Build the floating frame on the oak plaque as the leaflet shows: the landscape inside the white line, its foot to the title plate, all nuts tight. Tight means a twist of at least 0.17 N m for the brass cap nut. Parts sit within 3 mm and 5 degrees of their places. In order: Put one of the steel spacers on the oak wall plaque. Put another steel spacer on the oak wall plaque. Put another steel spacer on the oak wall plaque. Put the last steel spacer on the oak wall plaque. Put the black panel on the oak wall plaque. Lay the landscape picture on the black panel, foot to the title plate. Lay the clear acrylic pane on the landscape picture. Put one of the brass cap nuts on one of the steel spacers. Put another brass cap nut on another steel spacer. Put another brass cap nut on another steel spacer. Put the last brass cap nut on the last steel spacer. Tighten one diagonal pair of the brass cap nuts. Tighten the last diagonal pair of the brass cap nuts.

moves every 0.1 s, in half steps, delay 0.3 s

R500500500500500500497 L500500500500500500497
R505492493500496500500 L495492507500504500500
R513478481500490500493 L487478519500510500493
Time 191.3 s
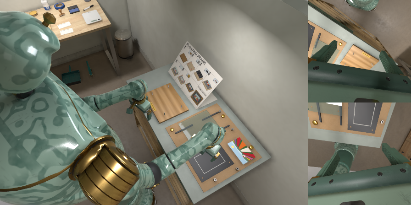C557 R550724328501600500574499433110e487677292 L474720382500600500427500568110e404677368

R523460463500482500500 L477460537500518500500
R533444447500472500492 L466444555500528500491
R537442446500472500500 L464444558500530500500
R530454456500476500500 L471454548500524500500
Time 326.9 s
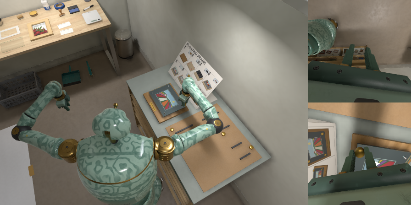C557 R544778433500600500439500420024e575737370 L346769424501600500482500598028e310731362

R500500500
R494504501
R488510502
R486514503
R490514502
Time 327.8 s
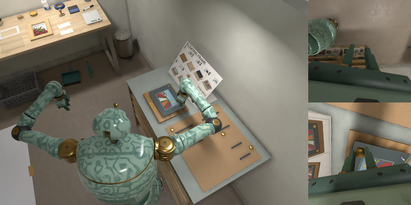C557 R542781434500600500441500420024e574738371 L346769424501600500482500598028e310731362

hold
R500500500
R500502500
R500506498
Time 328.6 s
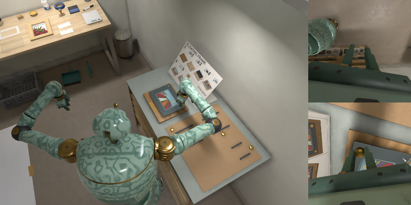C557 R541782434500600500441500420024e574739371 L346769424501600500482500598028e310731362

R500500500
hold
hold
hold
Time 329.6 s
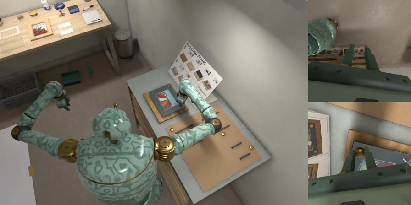C557 R541782434500600500441500420024e574739371 L346769423501600500482500598028e310731362

R500500500500622498500
R500500500500620498500
R500500500500620498500
R500500500498620498500
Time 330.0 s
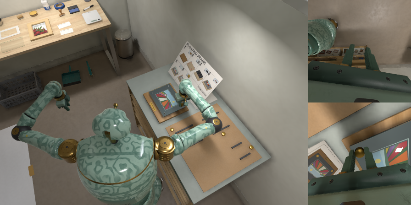C557 R541782434500600500400500495024e575736370 L346769423501600500482500598028e310731362

R502500500498622498500
R502500500498622498500
R502500500497620496500
R500500498497620496500e500482500
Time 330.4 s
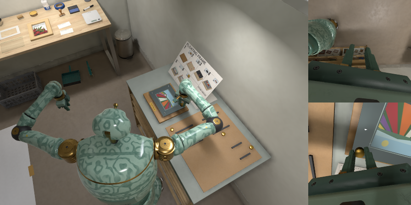C557 R541783434499600500433499574024e575734370 L346769424501600500482500598028e310731362

R500500498498620498500
R500500498498620498500
R500500498498620498500
R500500498498620500500
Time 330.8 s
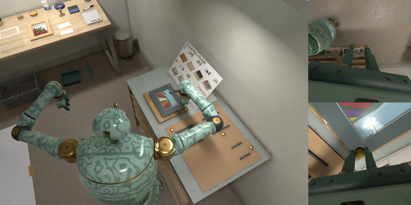C557 R541783434500600501515499599024e575731370 L346769424501600500482500598028e310731362

R500500498498622500500
R500500498498622500500
R500500498498622500500
R500500498498620500500
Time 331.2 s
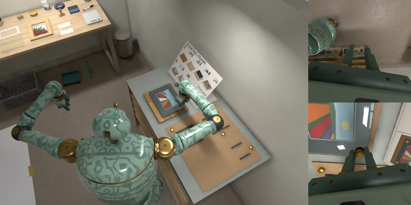C557 R541783435500600501586499552024e575729370 L346769424501600500482500598028e310731362

R500500498498620498500
R500500498500620498500e498484502
R500500498500620498500
R500500498498620498500
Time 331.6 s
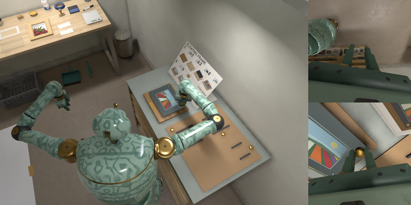C557 R541783435500600500597500477024e575728370 L346769424501600500482500598028e310731362

R500500498498620498500
R500500498500612498500
R500500498500572498500
R500500500500528500500
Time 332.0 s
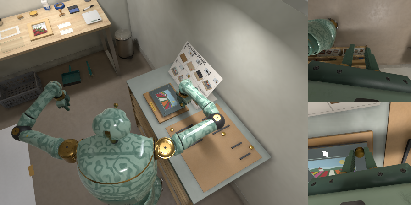C557 R541783434500600500534500406024e575725370 L346769424501600500482500598028e310731362

hold
hold
R500500500500500500516
hold
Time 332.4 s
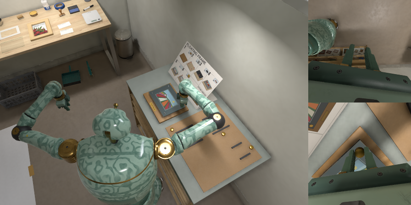C557 R541783434500600500492500400024e575724370 L346769423501600500482500598028e310731362

hold
hold
R500488498
R502470498
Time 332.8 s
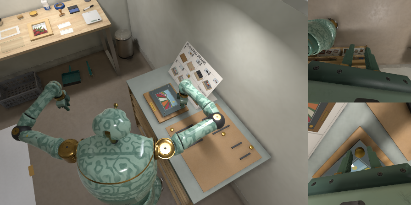C557 R541783434500600500491500400040e575724370 L346769424501600500482500598028e310731362

R521466484500496500500
R553478459500490500500
R580492440500486500500
R595498431500484500500
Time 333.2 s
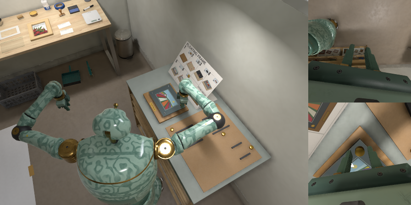C557 R542779434500600501492501400040e575723368 L346769424501600500482500598028e310731362

R598498428498482500500
R600500426498482500500
R600500426500482500500
R600500426500482500500
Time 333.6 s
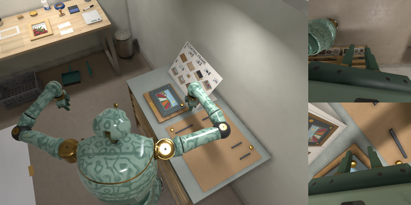C557 R556777424500600501500501400040e581727355 L346769424501600500482500598028e310731362

R600500426500482498500
R602500426500482498500e494528436
R602500426498482498500e492532447
R602500428498482500500
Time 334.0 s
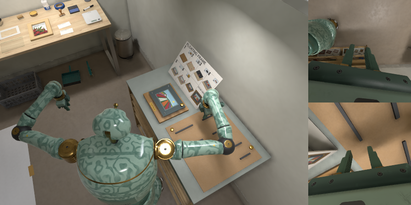C557 R580777406499600501515501401040e583736333 L346769423501600500482500598028e310731362

R602500428500482498500
R602500426500482498500
R602498426500482498500e495520485
R602500426500482498500e497520496
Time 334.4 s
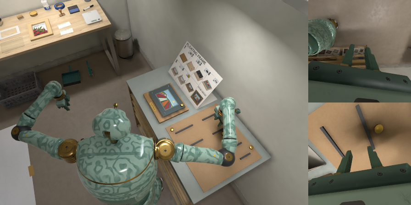C557 R601778391499600501528501404040e581741322 L346769424501600500482500598028e310731362

R604504425500482498500e496518503
R602508426500482498500e501510514
R594516429500484498500e505494517
R588522436499486496500e506490523
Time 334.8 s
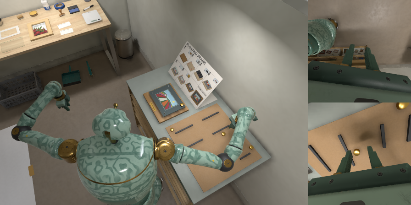C557 R622778375499600501541501409040e580745321 L346769424501600500482500598028e310731362

R572520450499488496500
R550514464499490496500
R530508478
R515502491
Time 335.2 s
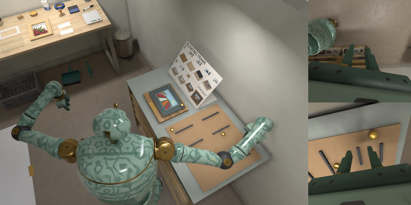C557 R641782361498600501550502414040e582743326 L346769424501600500482500598028e310731362

hold
hold
hold
R500512498
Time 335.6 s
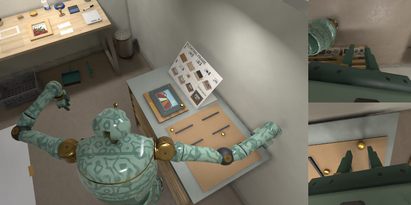C557 R646784358499600501553501415040e582742328 L346769424501600500482500598028e310731362

R499528494
R501538494
R501538496
R500530498
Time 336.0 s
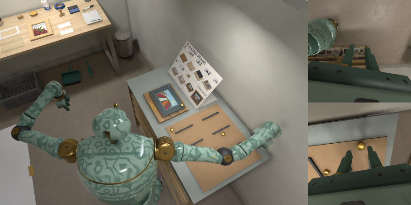C557 R646784357500600500553501415040e582743327 L346769424501600500482500598028e310731362

R500522498
hold
hold
hold
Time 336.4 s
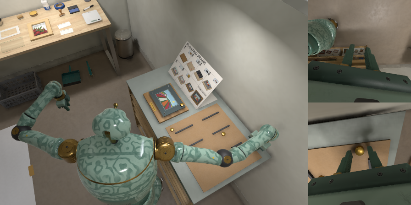C557 R646792357500600500553500415040e581745326 L346769424501600500482500598028e310731362

R500500500500500500460
hold
hold
hold
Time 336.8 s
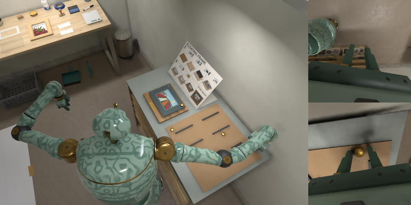C557 R646794357500600500553500415040e581745326 L346769424501600500482500598028e310731362

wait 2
R500478498
R496454501500496500500e502492502
R480430514500482500500e500496498
R459424528500462500500
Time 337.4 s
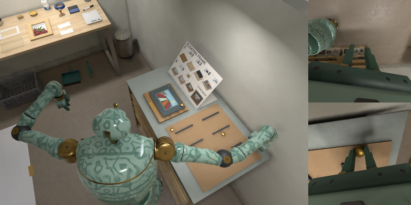C557 R646792357500600501553501415024e581745326 L346769424501600500482500598028e310731362

R429442546498434500500
R406472563498410502500e493496465
R393494571499396504500e494494469
R388500574499392504500e497498484
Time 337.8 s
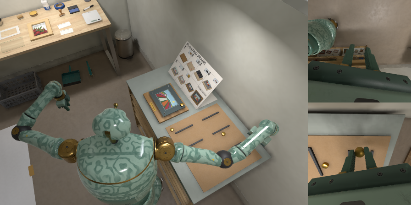C557 R638778362501600500574499433024e581745323 L346769423501600500482500598028e310731362

R388502574501392504500e499500496
R388502574501394504500
R388502572501392504500
R388504572501392504500e506498533
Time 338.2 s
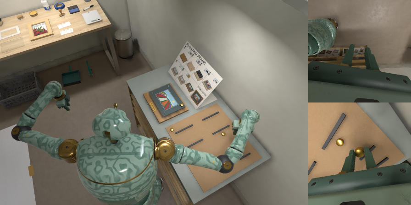C557 R616778378501600500600499502024e580745318 L346769424501600500482500598028e310731362

R388502574501392504500e509494545
R390500574500394502500e510480551
R390502574500394502500e509472557
R388502574500392502500e507460570
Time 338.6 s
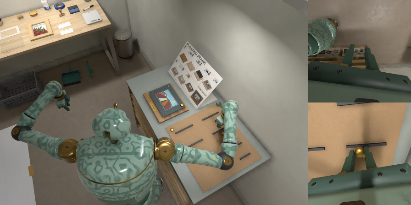C557 R596778391501600500576499565024e581744322 L346769423500600500482500598028e310731362

R390500574501392504500
R392500574501394504500
R390502572501394504500
R388502572503392504500
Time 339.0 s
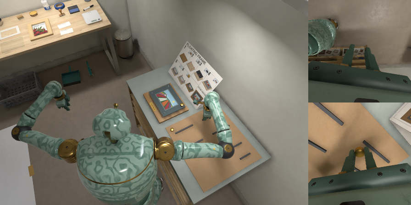C557 R573778407501600499509501600024e583738335 L346769423500600500482500598028e310731362

R390502574503394504500
R390500574501394504500
R390500574501392504500
R390502574503392504500e440478603
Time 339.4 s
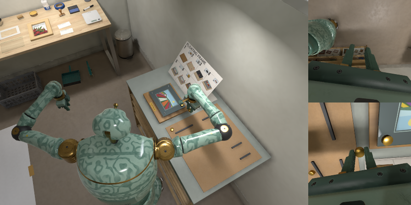C557 R548779424501600499430501571024e579723360 L346769424500600500482500598028e310731362

R390502574503394504500
R390500574503394504500
R390502574503394504500
R390502576502394502500
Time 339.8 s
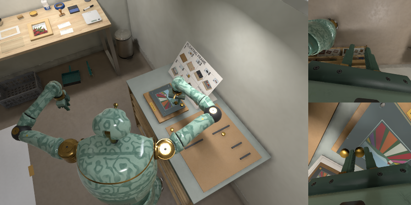C557 R525779440501600499400501501024e566718382 L346769424500600500482500598028e310731362

R397502570502400502500e407518577
R408502560501410504500e412518562
R429500546503432504500
R453500531502454502500
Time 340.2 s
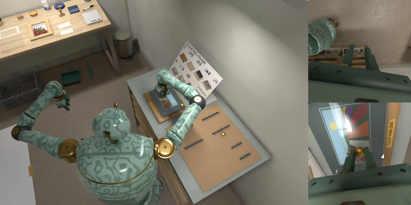C557 R505779454501600499421500439024e553720397 L346769424500600500482500598028e310731362

R476500515502476500500
hold
R500498500
hold
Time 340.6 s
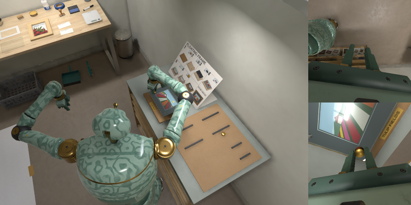C557 R491780463501600499456500410024e537724407 L346769424501600500482500598028e310731362

hold
hold
R502498500
hold
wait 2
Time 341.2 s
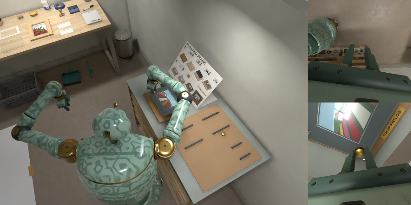C557 R491780463501600500456500410024e537724407 L346769424501600500482500598028e310731362

R492500501
R485502505
R485504505
R488506502
R494506501
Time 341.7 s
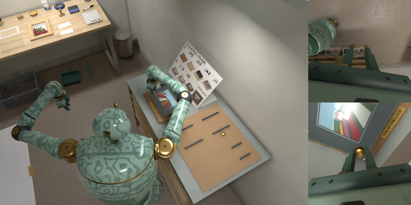C557 R491780463501600499456500410024e536724407 L346769424501600500482500598028e310731362

hold
hold
hold
hold
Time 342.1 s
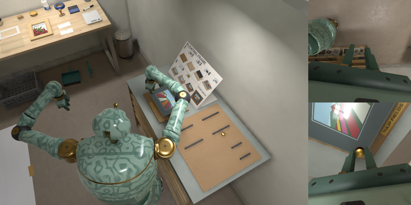C557 R489781464501600500456500410024e534725408 L346769424501600500482500598028e310731362

hold
R500502498
R500504498
R500508498
R500512498
R500500500500500500500
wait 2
R502498498
hold
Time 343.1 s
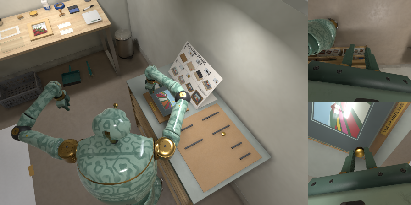C557 R488781464501600500456500410024e534725408 L346769424501600500482500598028e310731362

hold
hold
R500500498
R500502498
R500504498
R502504498498500500500
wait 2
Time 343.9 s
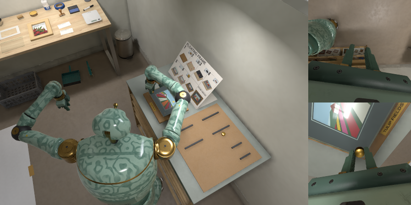C557 R488781464501600500456501410024e534725408 L346769424501600500482500598028e310731362

R502500498
R502502498
hold
R502504498
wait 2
